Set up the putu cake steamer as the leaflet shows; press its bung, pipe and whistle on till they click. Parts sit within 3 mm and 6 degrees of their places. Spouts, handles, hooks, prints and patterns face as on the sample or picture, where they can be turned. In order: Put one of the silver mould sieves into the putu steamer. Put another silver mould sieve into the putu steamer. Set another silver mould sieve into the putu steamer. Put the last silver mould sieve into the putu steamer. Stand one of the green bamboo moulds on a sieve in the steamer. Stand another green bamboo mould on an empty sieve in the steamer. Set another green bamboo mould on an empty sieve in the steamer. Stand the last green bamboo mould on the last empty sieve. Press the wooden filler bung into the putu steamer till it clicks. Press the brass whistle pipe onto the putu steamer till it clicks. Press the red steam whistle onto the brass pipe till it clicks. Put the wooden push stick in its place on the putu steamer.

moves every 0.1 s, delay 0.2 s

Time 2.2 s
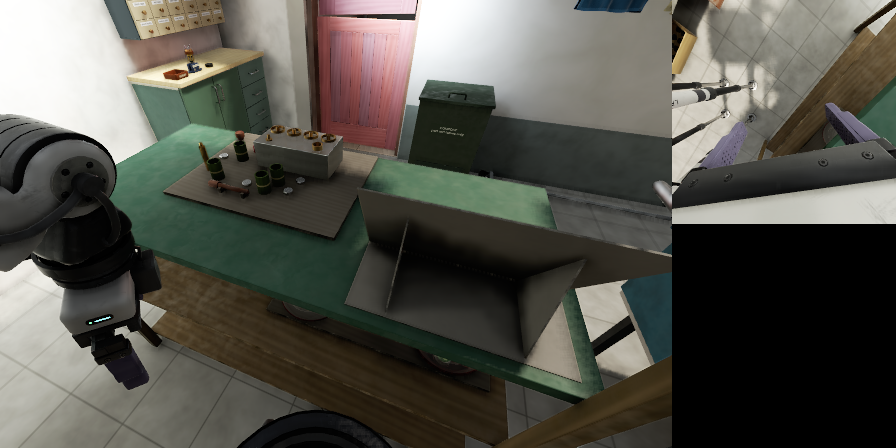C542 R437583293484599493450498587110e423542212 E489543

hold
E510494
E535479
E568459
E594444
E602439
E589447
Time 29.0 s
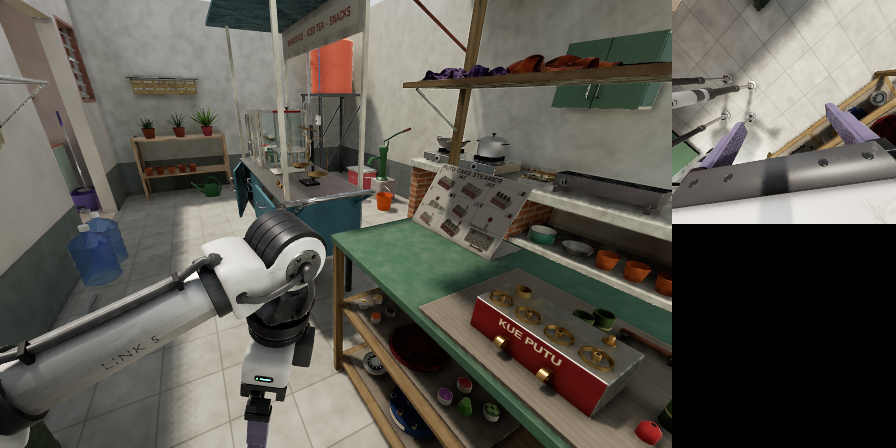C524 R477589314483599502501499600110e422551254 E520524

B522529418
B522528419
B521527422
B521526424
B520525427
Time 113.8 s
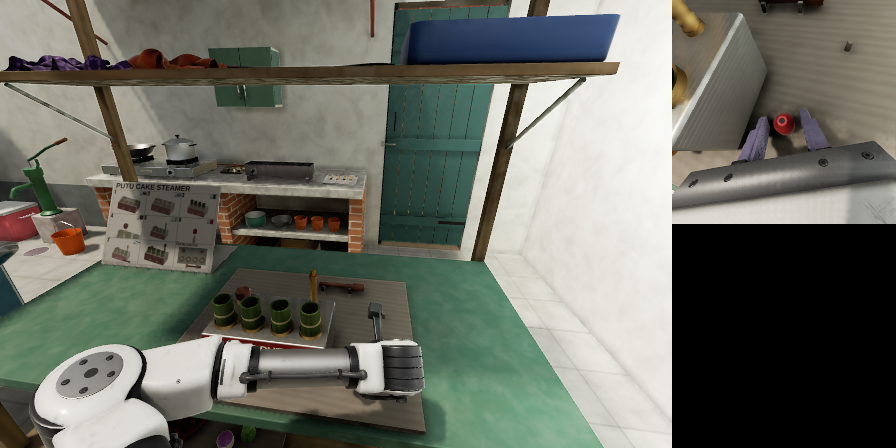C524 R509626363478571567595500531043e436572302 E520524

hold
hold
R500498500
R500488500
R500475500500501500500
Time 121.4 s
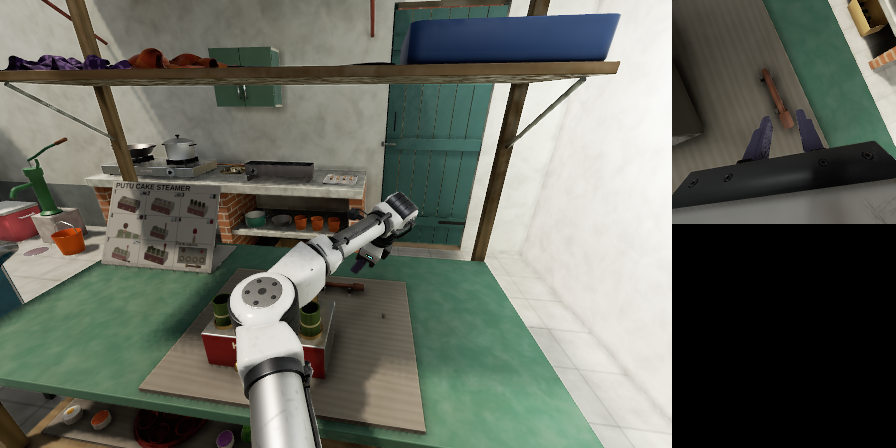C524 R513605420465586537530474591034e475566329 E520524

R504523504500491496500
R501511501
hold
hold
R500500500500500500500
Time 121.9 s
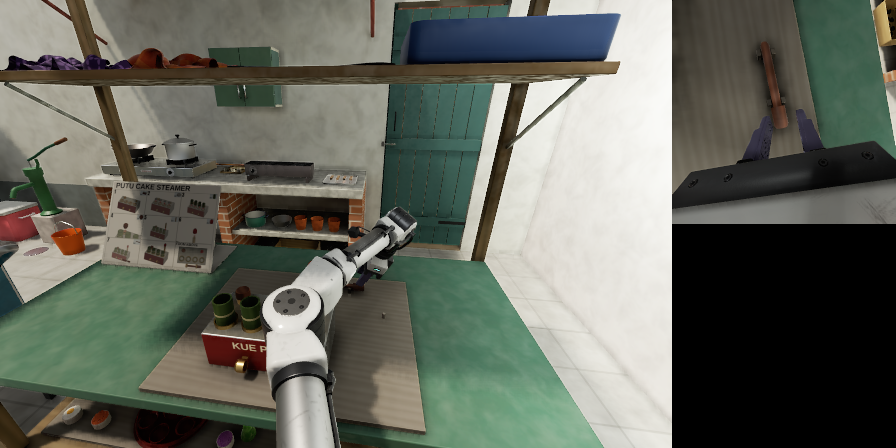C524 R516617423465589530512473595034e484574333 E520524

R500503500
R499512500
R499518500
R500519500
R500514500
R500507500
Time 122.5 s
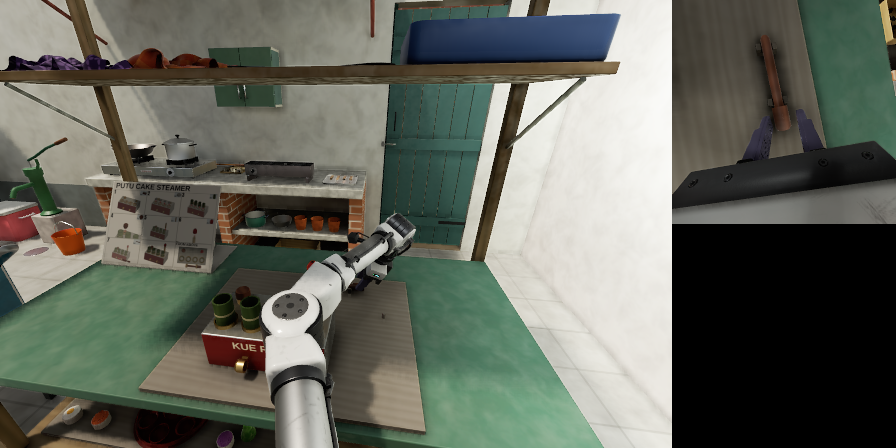C524 R515622423465589529512473596034e483576333 E520524

hold
R500500500500500500477
R500500500
hold
hold
hold
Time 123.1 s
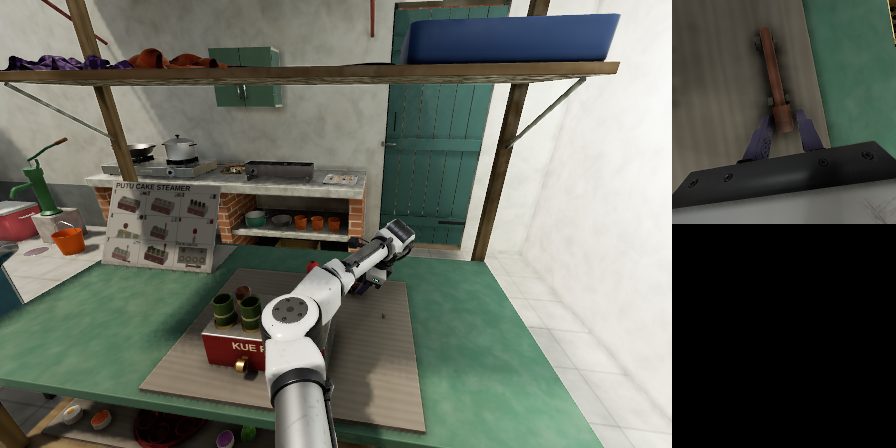C524 R515625423465589530512473596034e483578333 E520524

hold
R500499500
R500492500501500500500e499491499
R501482499502500500500
R505475495505500499500
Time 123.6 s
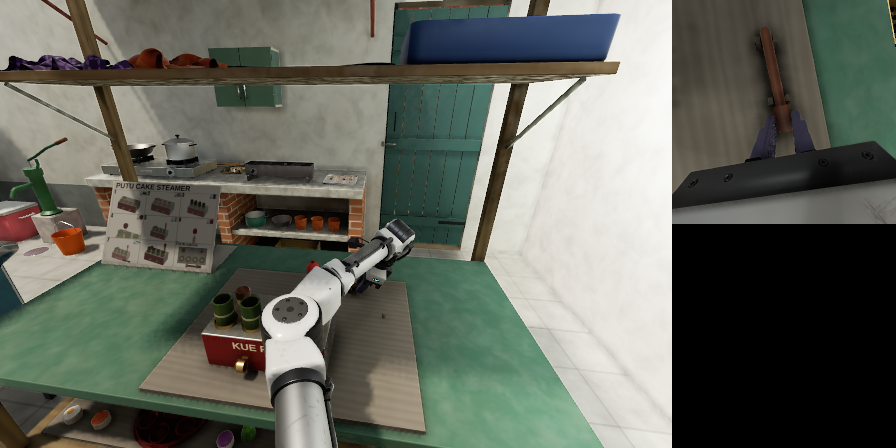C524 R515625423465589530512473596022e483578333 E520524

R511474489509500499500
R517480480514500498500
R525487471516500498500
R528494467516500498500
R529498467516500498500e487501495
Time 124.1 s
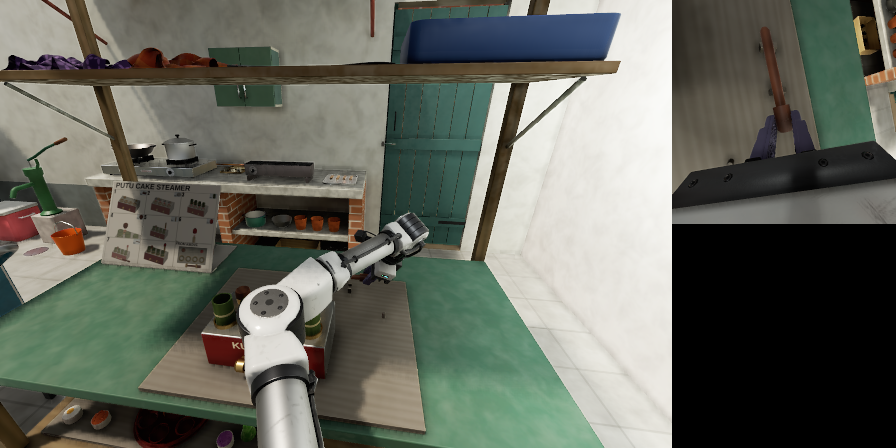C524 R521613417467583544512457590022e477572331 E520524

R525501471514500497500e492501497
R519501477511500498500e495501498
R511501487506500499500e500501500
Re500500500
hold
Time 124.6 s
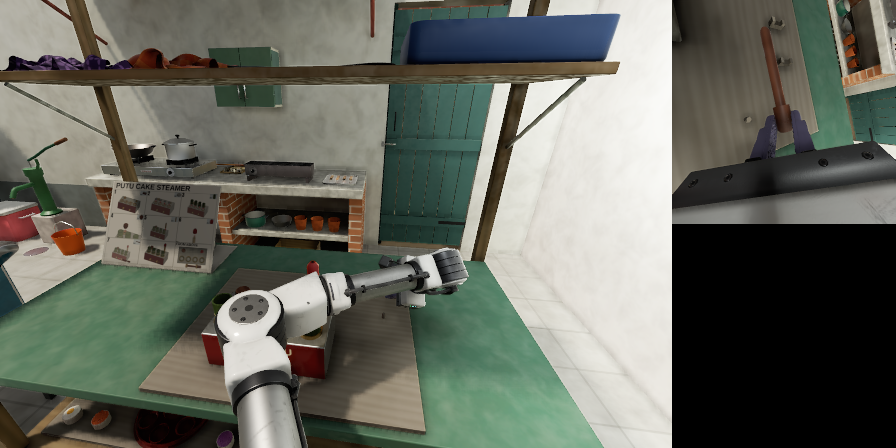C524 R534612402469570564510436576022e470573328 E520524

R500500500
hold
B497496500
B491489500
B484480500
B477472500
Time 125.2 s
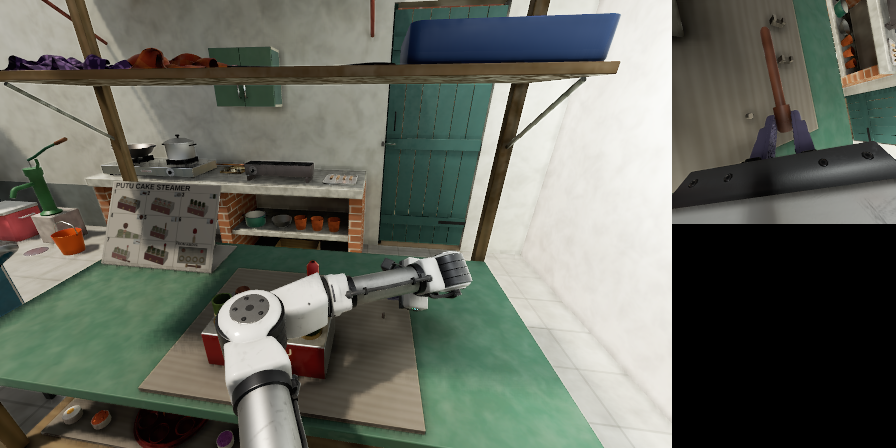C524 R534612402469570564510435576022e470573328 E520524

B472466500
B469463500
B469463500
B471465500
B475469500
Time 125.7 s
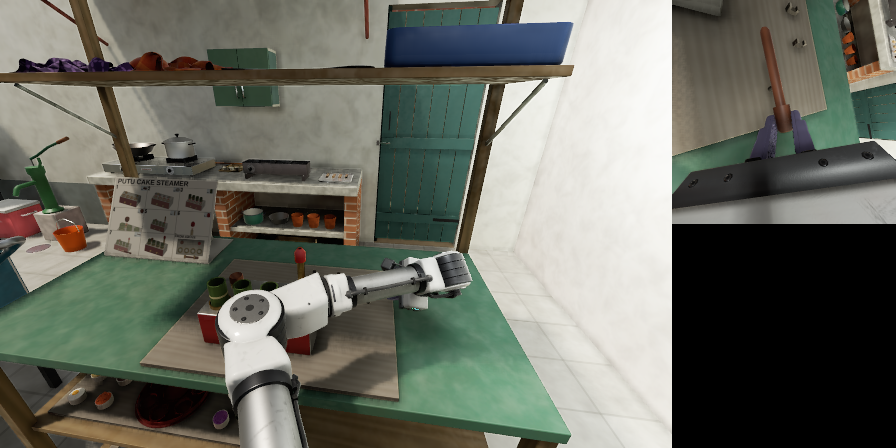C524 R534612402469570564510435576022e470573328 E520524

B480476500
B487484500
B494493500
hold
hold
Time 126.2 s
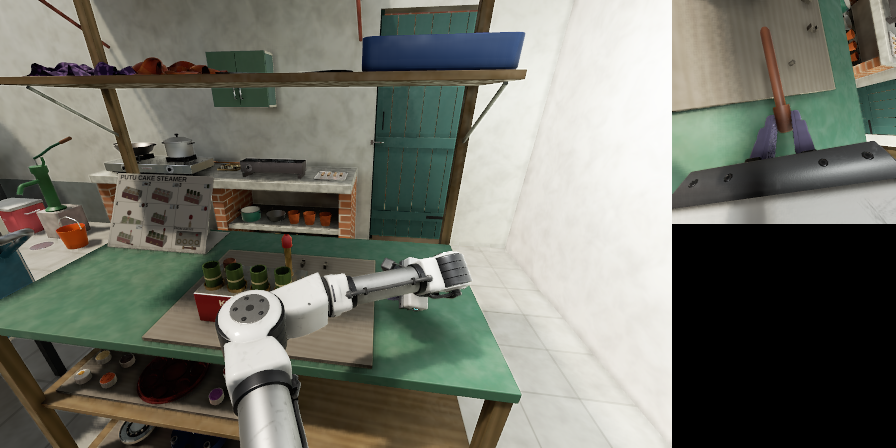C524 R534612402469570564510435575022e470573329 E520524

hold
hold
hold
hold
R503492488502500500500
R504485474505500499500
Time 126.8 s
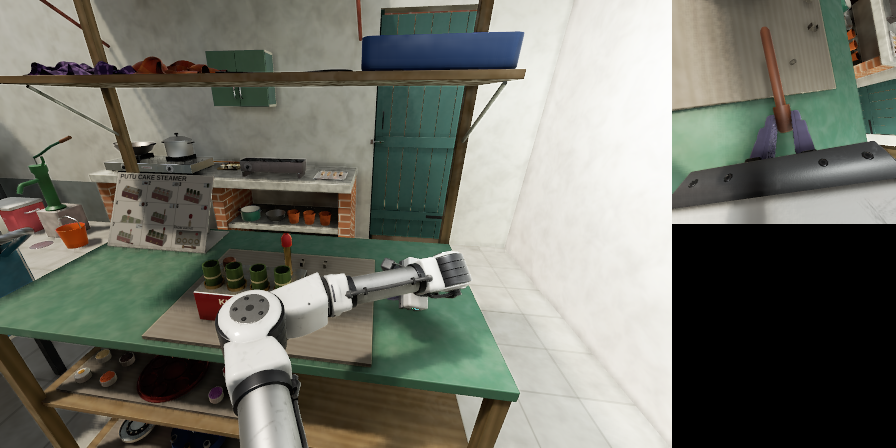C524 R534612402469570564510435576022e470573328 E520524

R496482462508500499500
R484485457509500499500e471492484
R471491458509500499500e464494478
R462498461509499499500e456498472
R455505468509499499500
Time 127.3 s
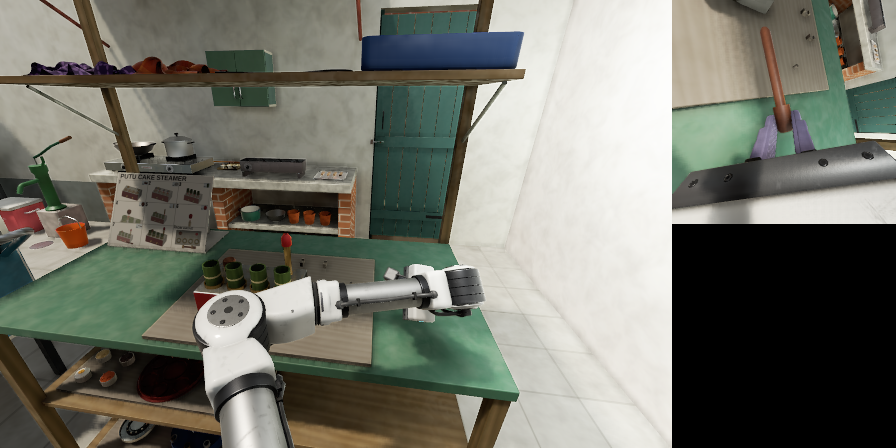C524 R532606388470564571509428568022e463570324 E520524

R451510475509499499500
R448514483509500498500
R448518489509500499500
R450522500509500499500e463512452
R454523510508499499500
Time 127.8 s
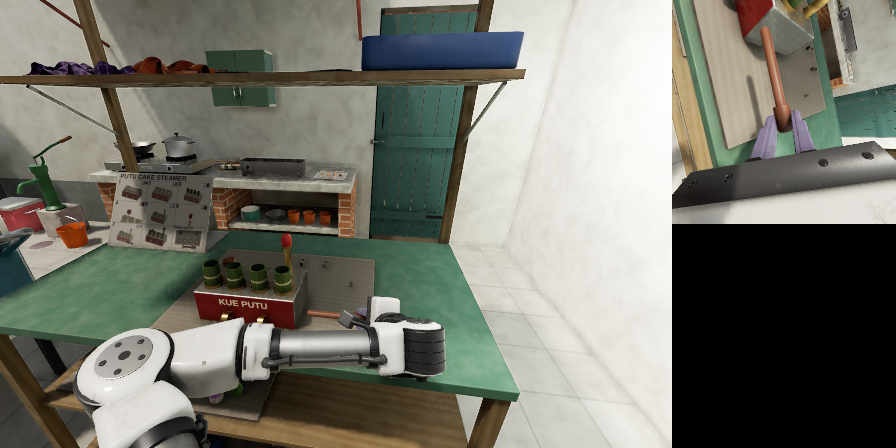C524 R509608372471551581507417555022e439573305 E520524

R464521516507500499500
R477516517506500499500
R489509512
hold
hold
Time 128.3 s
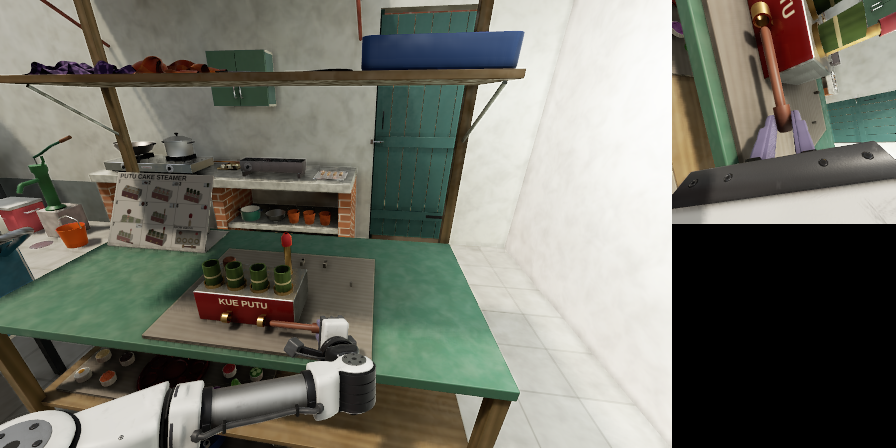C524 R489619377472539587506410542022e426580287 E520524

R500500500
R499500500
R497500500
R495500500
R493500500
R492500500
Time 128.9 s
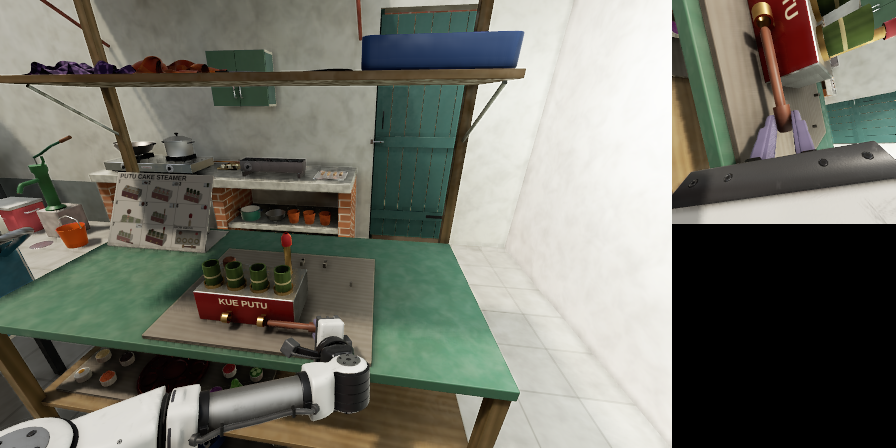C524 R487620378472539588505409542022e425581286 E520524

R492499501
R492500501
R495500501
hold
hold
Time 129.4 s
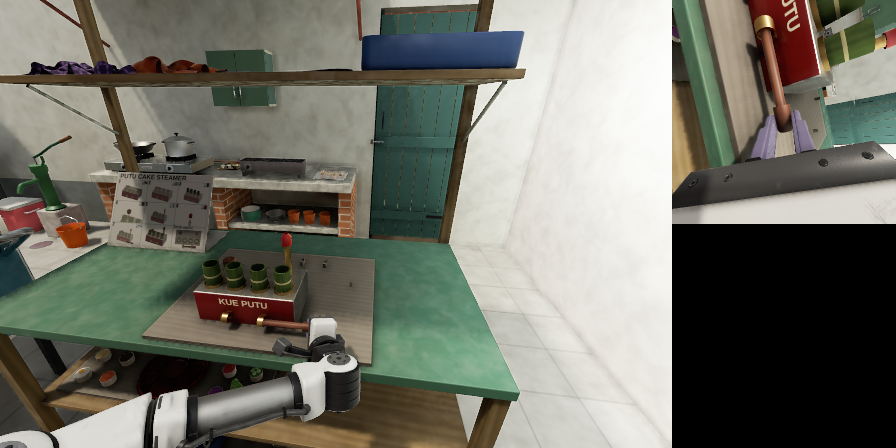C524 R483619378472539588506409542022e423580282 E520524

hold
R490500501
R480500502e493495483
R475500503e492494479
R475500503e492494479
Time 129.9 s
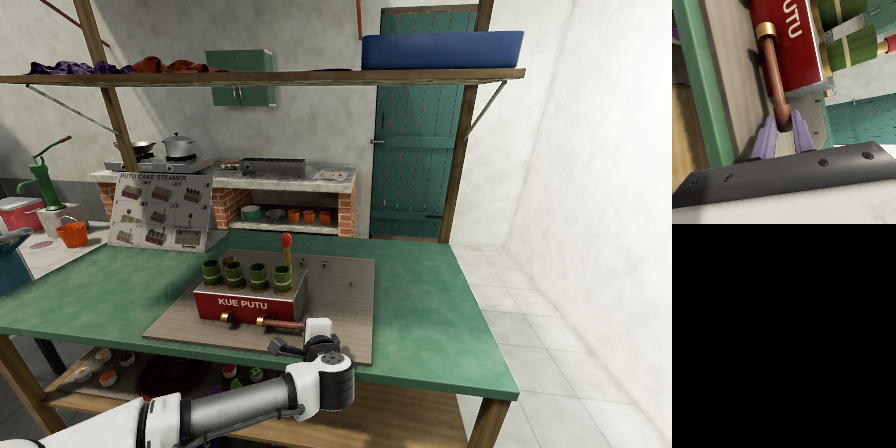C524 R480619378472539588506409542022e423580281 E520524

R474500504
R474500504
R478500503
R482499502
R487500502
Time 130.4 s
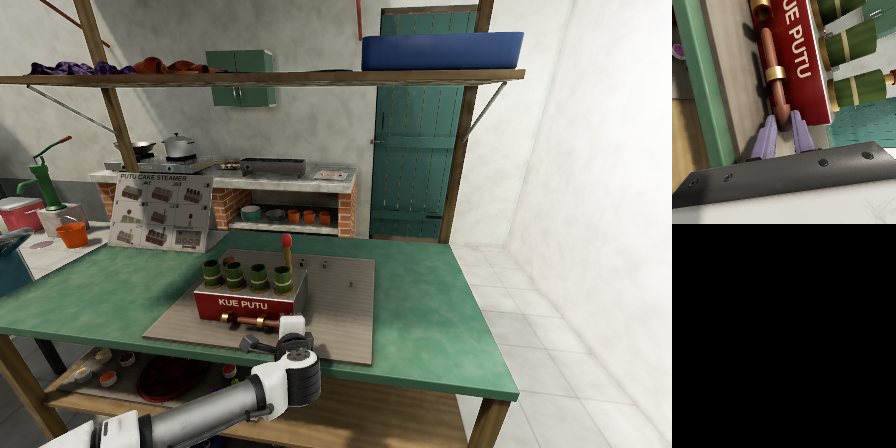C524 R467620380471539588506409542021e419578270 E520524

R490500502
R491500501
R491500501
R494500501
R498500500
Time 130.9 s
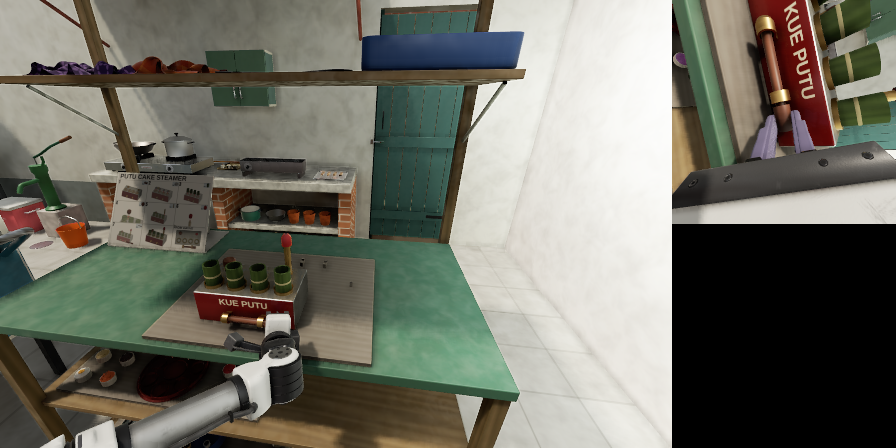C524 R460620381471539588506409542021e418577265 E520524

hold
hold
R499500500500500500510
R499500500500500500505
hold
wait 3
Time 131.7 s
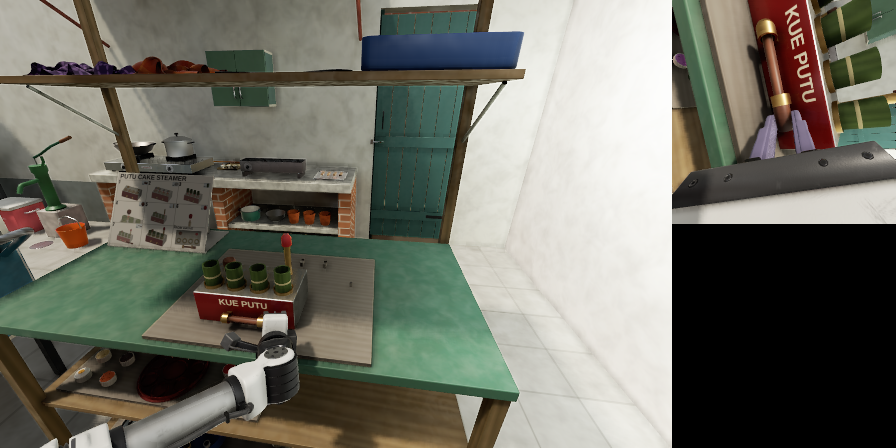C524 R459620381472539588506409542029e418577264 E520524

hold
hold
R502496494
R505488482
R504476473e498479477
R500463470e500468469
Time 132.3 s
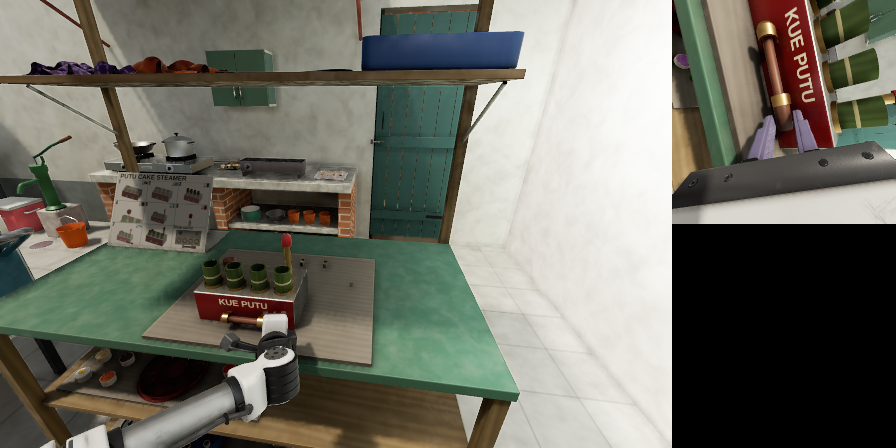C524 R460619379472539588506409542026e418577263 E520524

R497460472e502465465
R497465477
R498477486
R499490494
R499498499
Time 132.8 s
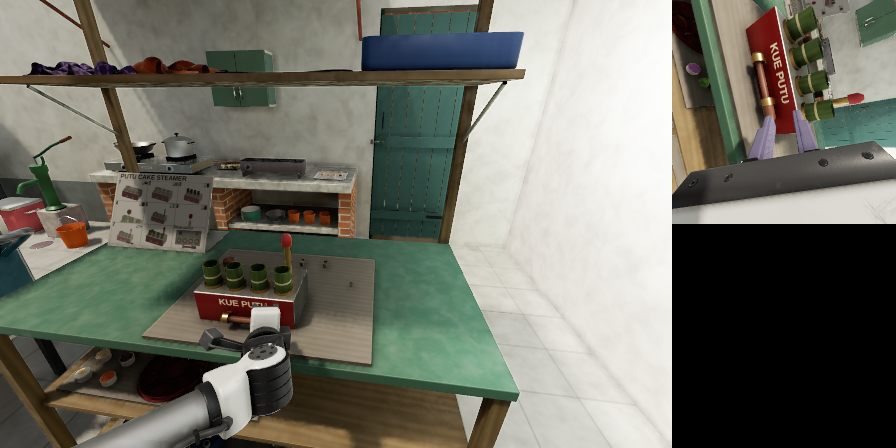C524 R460601365472539588506409542026e418563248 E520524

hold
hold
hold
hold
hold
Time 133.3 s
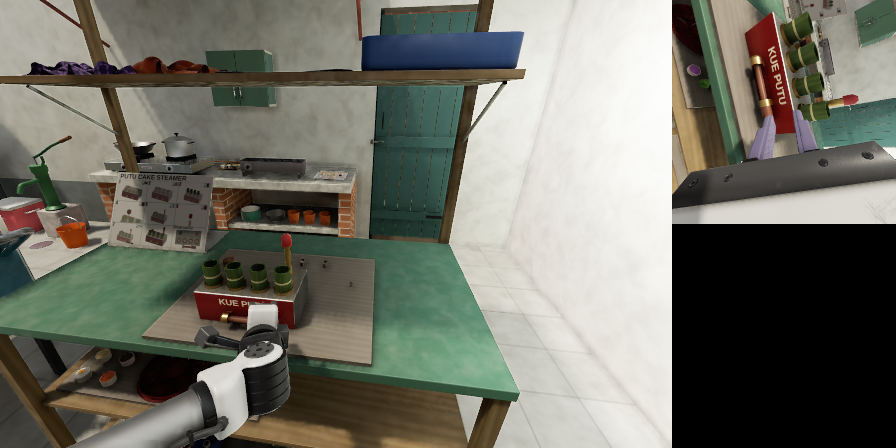C524 R460600365472539588506409542026e419561246 E520524

hold
hold
hold
hold
hold
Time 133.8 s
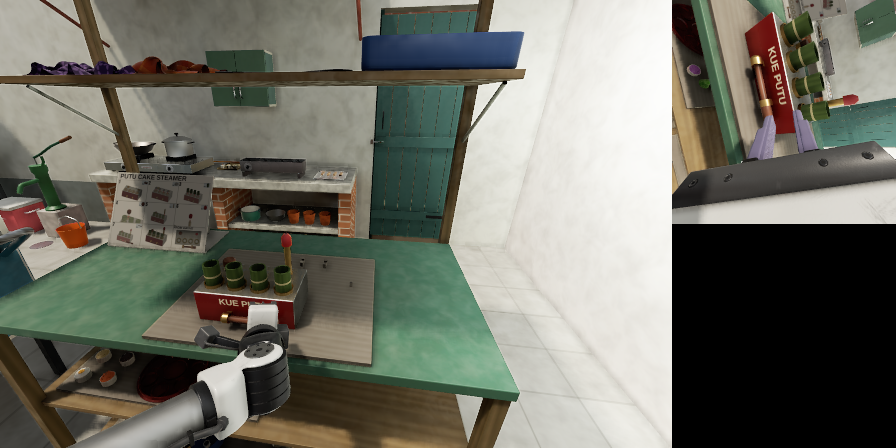C524 R460600365472539588506409542026e419561246 E520524

done
